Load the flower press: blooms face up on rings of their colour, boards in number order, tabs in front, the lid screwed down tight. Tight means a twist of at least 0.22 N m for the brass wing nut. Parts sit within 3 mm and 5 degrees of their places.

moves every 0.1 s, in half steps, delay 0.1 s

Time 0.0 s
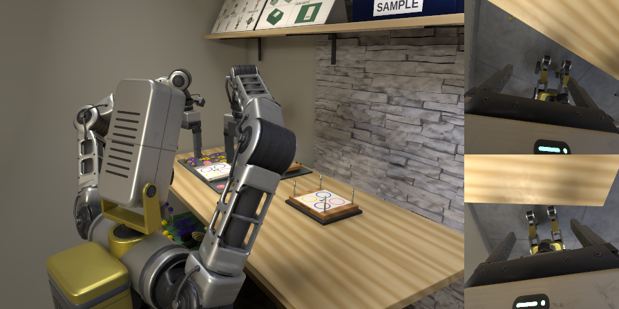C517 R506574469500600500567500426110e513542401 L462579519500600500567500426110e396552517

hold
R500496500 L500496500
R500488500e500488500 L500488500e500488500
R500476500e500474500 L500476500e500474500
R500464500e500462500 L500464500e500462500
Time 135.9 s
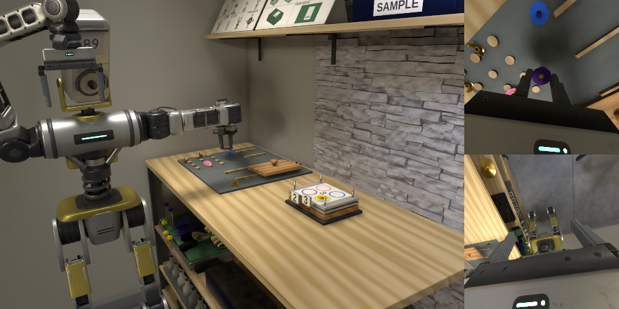C517 R404532476500600499411500454110e336499487 L493624678504599510592500460036e500567601

L565490379498512500500e539512376
L565490377498512500500e527512379
L565488379498510502500
L565490379498510502500
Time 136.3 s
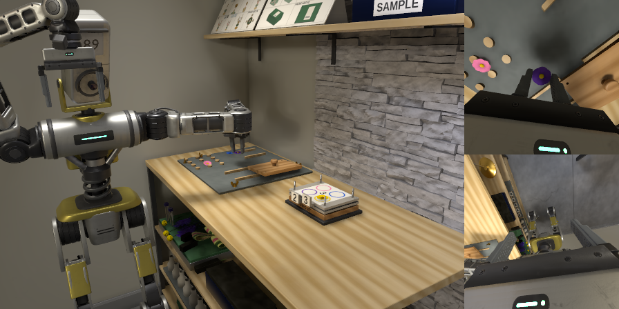C517 R404532476500600500411500454110e336500487 L507622653505599509588500453036e506569575

L565490379500512500500
L565490379500512500500
L565488381498512500500
L565488381498512500500
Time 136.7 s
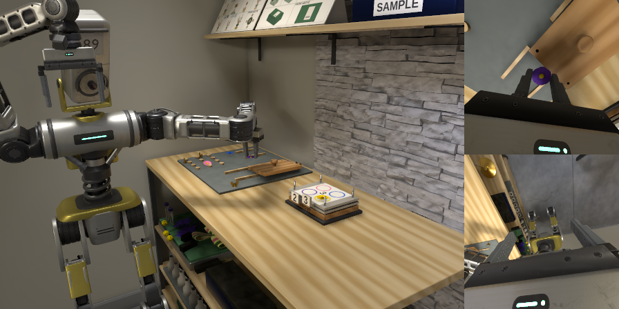C517 R404532476500600500411500454110e336500487 L521619627505599509584500445036e504570551

L563488381498510500500
L565488381500510500500
L565490381500512500500
L565490381500512500500
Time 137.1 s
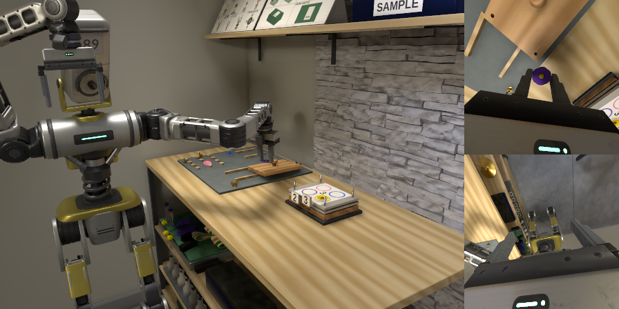C517 R404532476500600500411500454110e336500487 L535617601506599509579501439036e497570534

L563490381498512498500
L563490381498512498500
L565492381500512500500
L565498381500510500500
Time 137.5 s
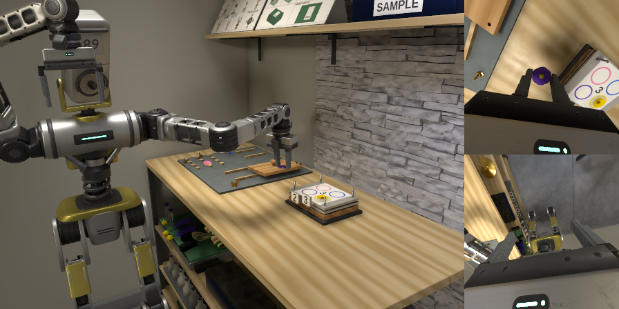C517 R404532476500600500411500454110e336500487 L549615576507599508573501432036e491569525

L563504383500510498500
L562512391500510498500
L551534416498510500500e502504506
L538556446498506500500
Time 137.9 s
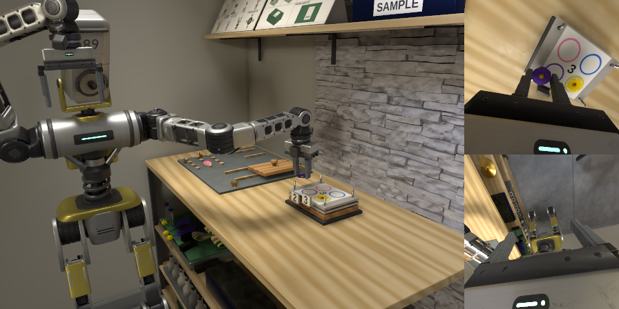C517 R404532476500600500411500454110e336500487 L561618553507599508568501427036e490570524

L523554475
L510540496
L502520502
hold
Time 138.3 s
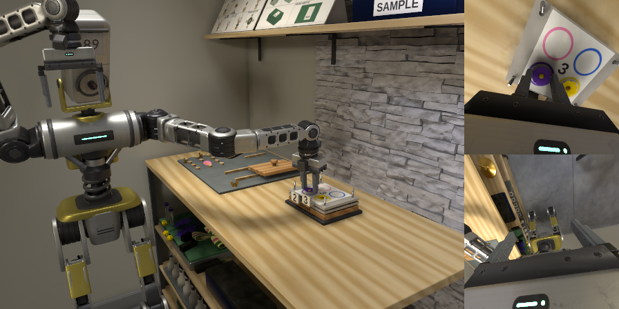C517 R404532476500600500411500454110e336500487 L564627550507599507568500426036e491574526

hold
L500500500500502500512
hold
hold
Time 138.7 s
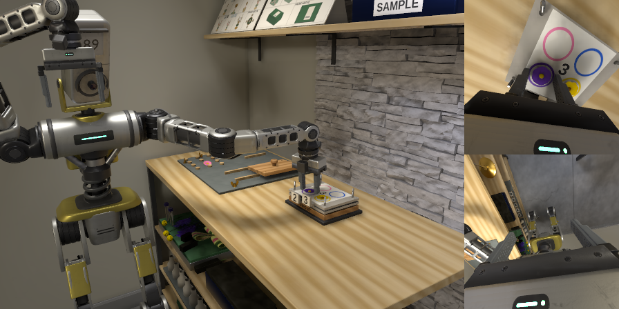C517 R404532476500600500411500454110e336500487 L564627550508599507567500426048e491574526

hold
L496468500500498500500
L488438506500496500500
L462436538500486500497
L433458577500474500500e483480477
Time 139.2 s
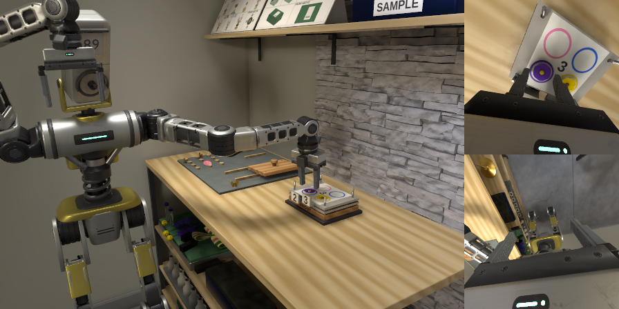C517 R404532476500600500411500454110e336500487 L562619551508599507569500427048e489570524

L418480597500468502500
L414494604502466504500
L416504606502466504500
L416508606502466502500
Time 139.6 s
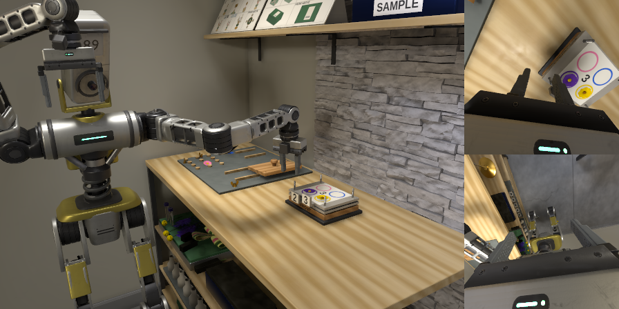C517 R404532476500600500411500454110e336500487 L545615572505599509584501445045e487570521

L414510606502464502500
L414510606504464502500
L416512606504466502500
L418512605504466502500e532502545
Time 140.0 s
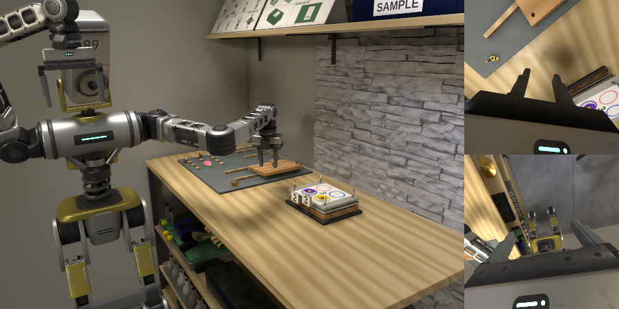C517 R404532476500600500411500454110e336500487 L527617594502599511595502469045e492572527

L418510605504466502500e536500557
L416510604502466502500
L416510604504466502500
L416510604504466500500
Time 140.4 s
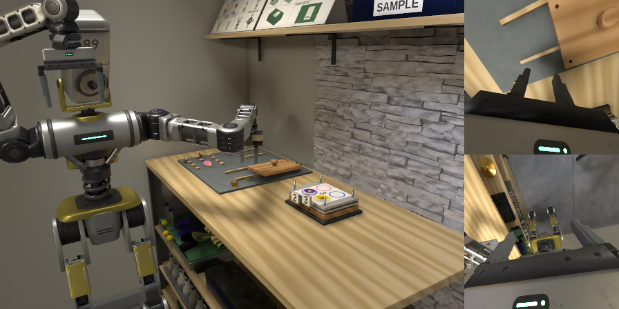C517 R404532476500600500411500454110e336500487 L509619616498599513600503493045e500572541

L418510603506466500500
L418510603506466500500
L418510603506466500500
L416510604506466500500
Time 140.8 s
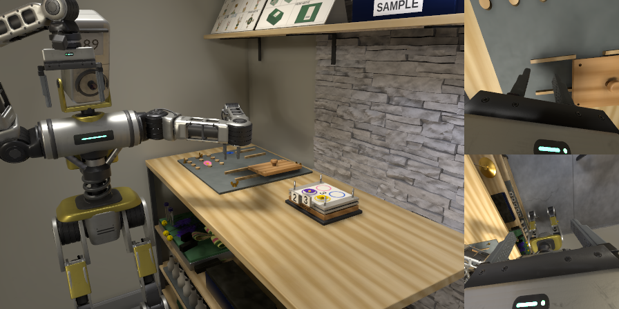C517 R404532476500600500411500454110e336500487 L491621638495599515598502519045e506572562

L416510604506466500500
L420514601506468500500
L426526593506472500500
L437538581506476500500
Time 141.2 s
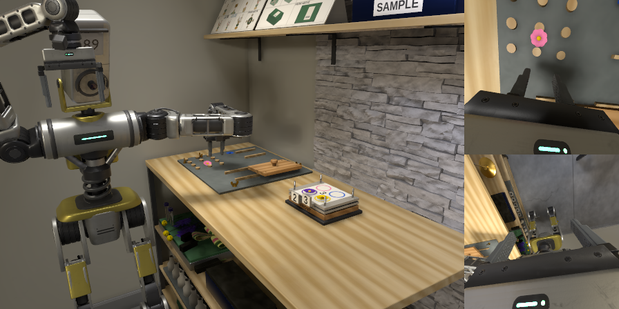C517 R404532476500600500411500454110e336500487 L474624660491598517591501542045e505570586

L460540552504486500500
L483536523502494500500
L498522506
hold
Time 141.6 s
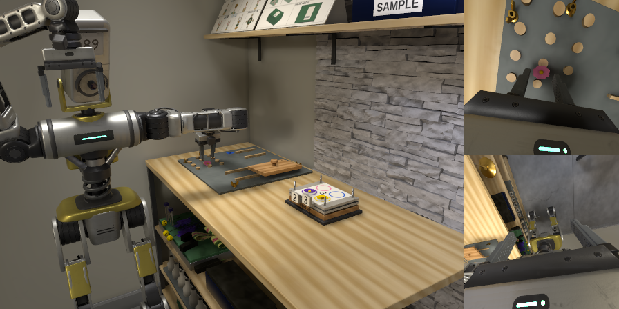C517 R404532476500600500411500454110e336500487 L466632670489598518586500551045e502569595

hold
hold
L498516502
L498532506
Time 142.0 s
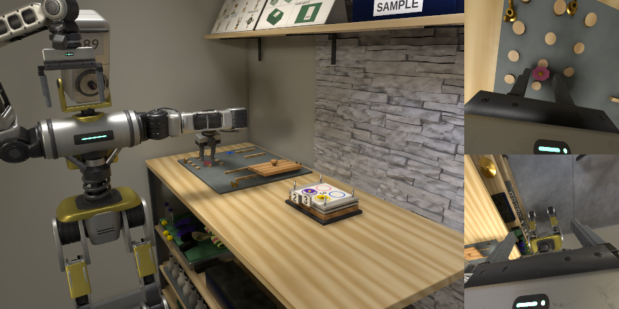C517 R404532476500600500411500454110e336500487 L466633670489598518586500551045e502569595

L498526504
L498512502
hold
hold
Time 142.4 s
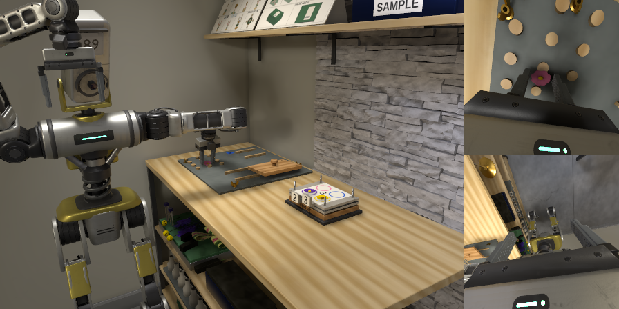C517 R404532476500600500411500454110e336500487 L466637671489598518586500551045e502569597

L502500500500500500497
hold
L500500500500500500497
hold
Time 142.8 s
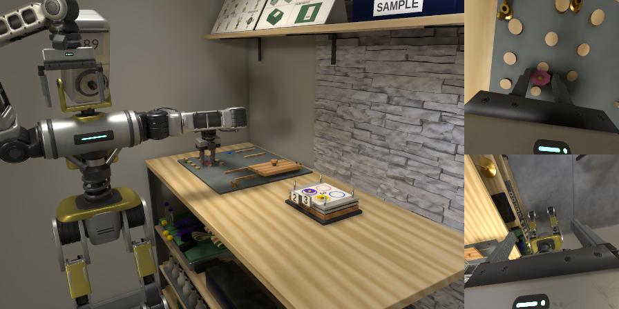C517 R404532476500600500411500454110e336500487 L466637671489598518586500551039e502569597

L500500500500500500497
hold
L500500500500500500497
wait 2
L508466490
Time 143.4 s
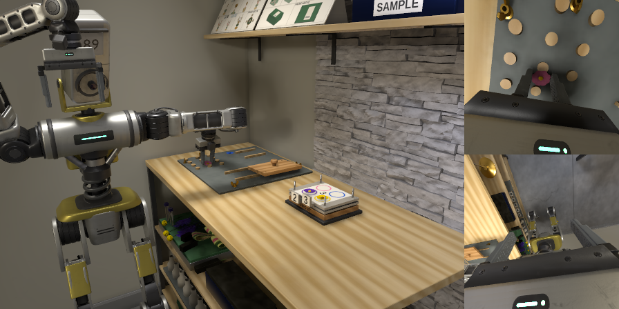C517 R404532476500600500411500454110e336500487 L466637671489598518586500551036e502569597

L519436475
L550436446498498498500
L577454419494496496500e520514407
L594472404492496494500e516516393
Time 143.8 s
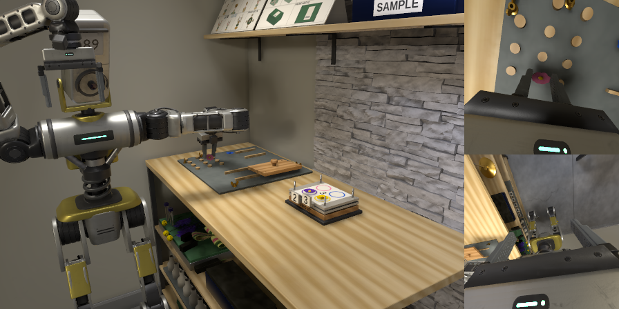C517 R404532476500600500411500454110e336500487 L473626663490598517586499551036e505570583

L598484400494494494500e508510392
L598488400494494494500e500504394
L600488400492494494500e492504404
L600486402492494494500
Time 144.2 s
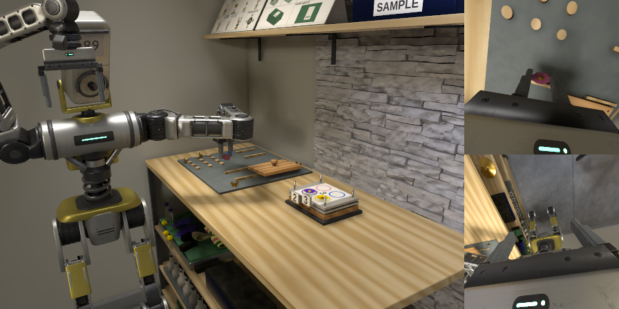C517 R404532476500600500411500454110e336500487 L494622642493599513584499555036e505572561

L598488402492496494500
L598488400494496494500
L598488400494494494500
L598488402492494494500
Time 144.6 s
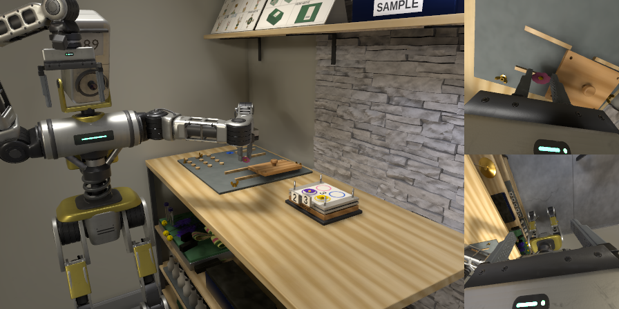C517 R404532476500600500411500454110e336500487 L515619620497600508582498558036e501571544

L598486402492494494500
L598486400492494494500
L598486400494494494500
L600488402492496494500
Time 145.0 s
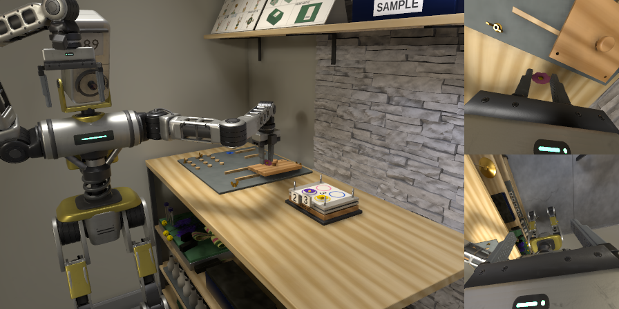C517 R404532476500600500411500454110e336500487 L536616599500600502579499562036e498568536

L598490402492496494500
L598494402492494494500
L600498402492494494500
L596504406494494494500
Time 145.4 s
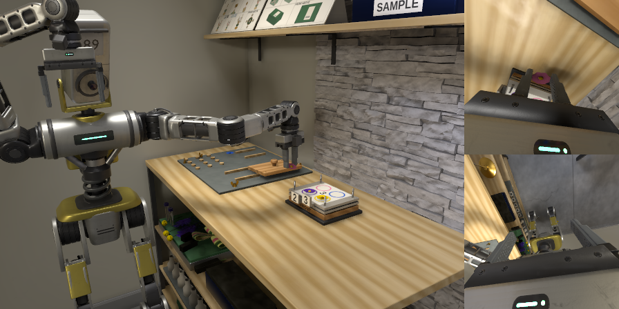C517 R404532476500600500411500454110e336500487 L557614577503600497577500564036e498565537

L590514412494494494500
L573538431494496494500
L550560452
L527556477498498498500
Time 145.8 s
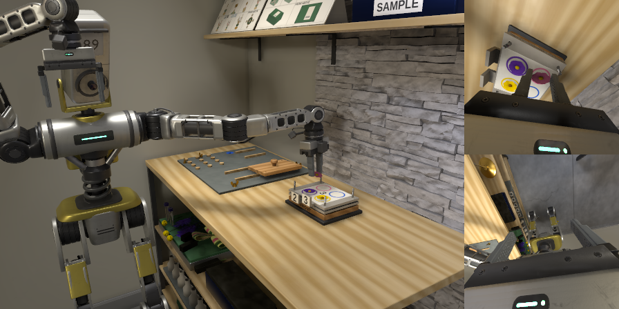C517 R404532476500600500411500454110e336500487 L574620560506600493575500566036e502568546

L512540494498498498500
L504520502
hold
hold
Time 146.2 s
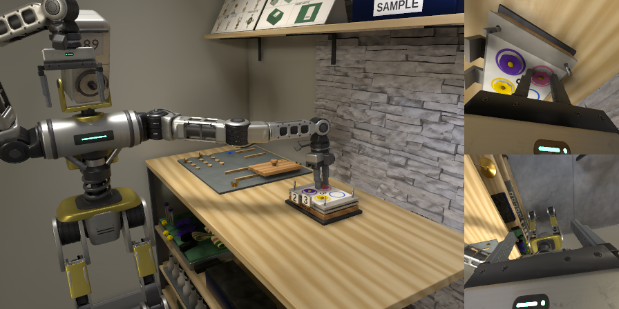C517 R404532476500600500411500454110e336500487 L577627558507599492574500567036e502571547

hold
L502502502500500500512
hold
hold
hold
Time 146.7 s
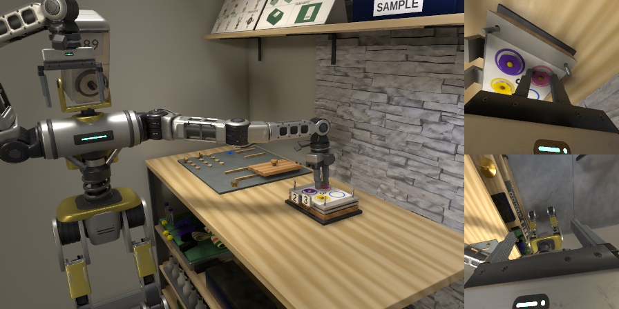C517 R404532476500600500411500454110e336500487 L577627558507599492574500567036e503571548

hold
hold
hold
hold
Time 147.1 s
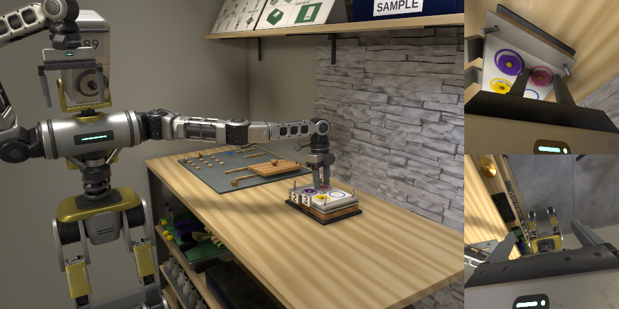C517 R404532476500600500411500454110e336500487 L577627558507599492574500567048e503571548

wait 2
L496464504e496474490
L489434514502504500497
L468436551504516496500
L448460590506528494500
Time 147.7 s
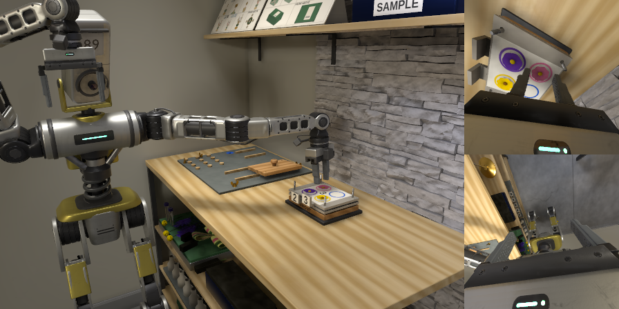C517 R404532476500600500411500454110e336500487 L575618561507599493576499565045e501565544

L437480613508536494500
L433494619510540494500e494500488
L433504621512540494500
L431508621512540494500
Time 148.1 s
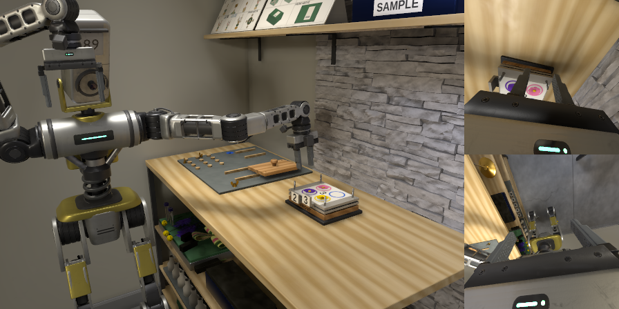C517 R404532476500600500411500454110e336499487 L562614585512599496590491543045e500565541

L431512623512540496500
L433512621512540496500
L433512621514540495500
L433510621514542495500e516504555
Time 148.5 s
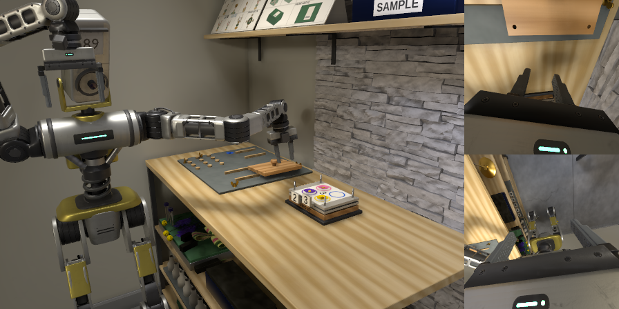C517 R404532476500600500411500454110e336499487 L547617610516599501598484514045e503569549

L433510621514542497500
L433510621514540497500
L433510621514540497500
L433510621516540497500
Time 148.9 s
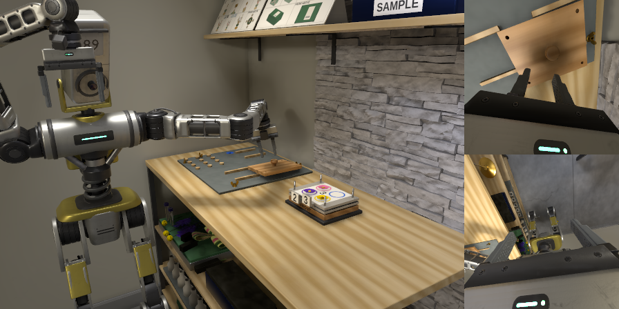C517 R404532476500600500411500454110e336500487 L533619636520598505597482483045e506569566

L433510619516540497500
L433510619516540497500
L433510619516540497500
L433510621516538499500
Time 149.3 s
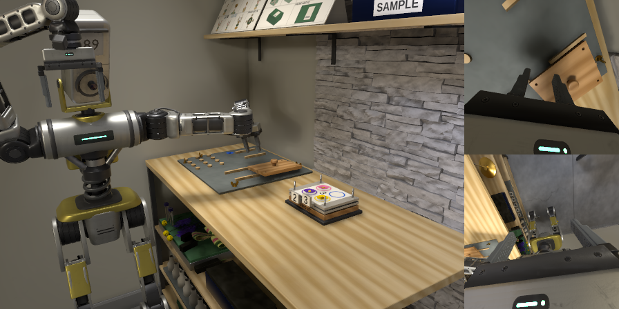C517 R404532476500600500411500454110e336500487 L518621662524597509587483454045e504569588

L433510621518538499500
L433510619518538499500
L433510619518538499500
L435510619518538501500
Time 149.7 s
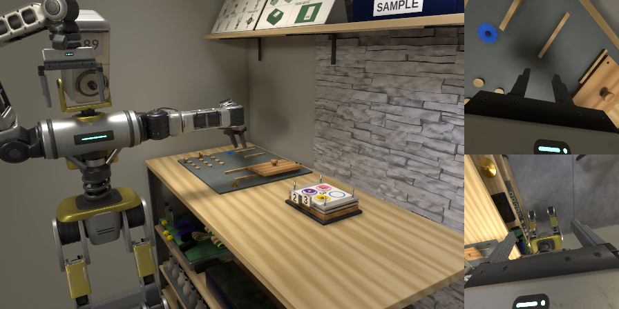C517 R404532476500600500411500454110e336500487 L503623688528595514570490430045e494567611

L443524612516536501500
L456538600516530501500
L479542567510518500500
L501538530504508500500
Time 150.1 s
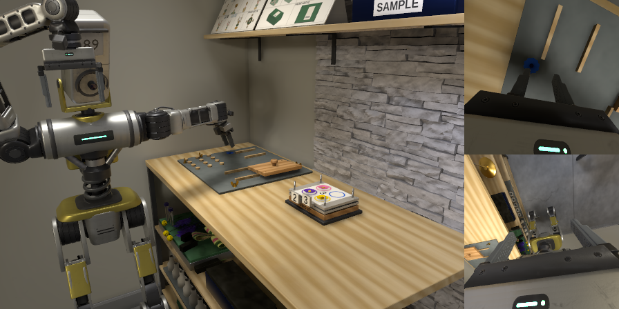C517 R404532476500600500411500454110e336500487 L492629710531594517552499414045e477569630

L508524508502502500500
L506508502
hold
hold
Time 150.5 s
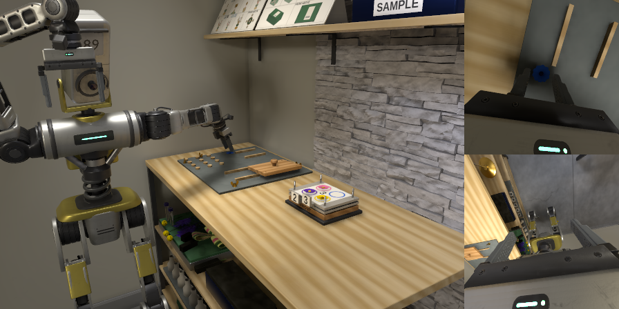C517 R404532476500600500411500454110e336500487 L493633713531593518550500413045e475570632

L506516502
L512530505
L508528506
L504512504
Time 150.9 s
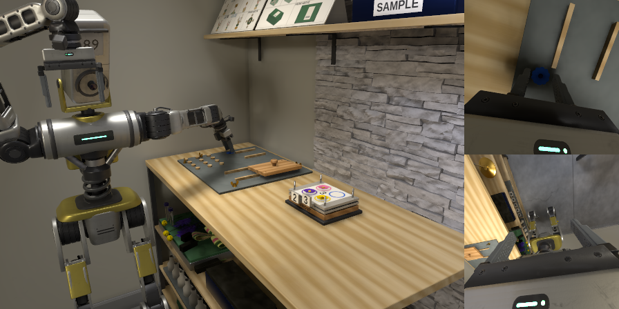C517 R404532476500600500411500454110e336500487 L494637713531593518550500413045e472573633

L500502500
L500500500
hold
L500500500500500500497
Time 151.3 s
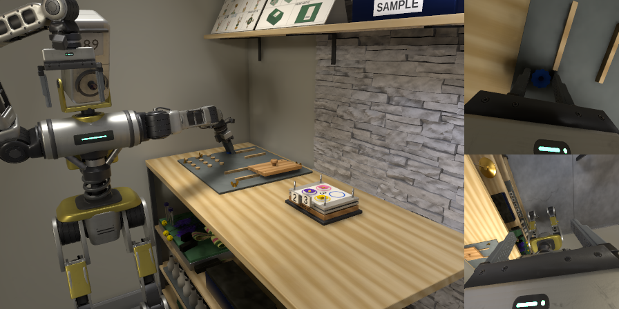C517 R404532476500600500411500454110e336500487 L495638714531593518550500413045e472573633

hold
L500500500500500500497
hold
L500500500500500500497
